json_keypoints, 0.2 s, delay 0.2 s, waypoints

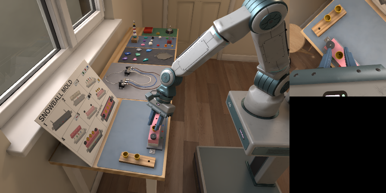R 567 151 104, 30 31 -90, 71 -70 0, 31. Base. Camera 556 713 740, 6 -76 -64, -100 -6 -3
{"arm": {"points": [531.2, 114.2, 211.9, 548.6, 169.3, 103.7, 585.2, 133.5, 103.5]}, "base": [0.0, 0.0, 0.000]}

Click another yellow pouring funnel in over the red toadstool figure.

{"arm": {"points": [576.5, 197.9, 212.3, 592.6, 253.5, 103.6, 631.9, 214.8, 103.6]}}
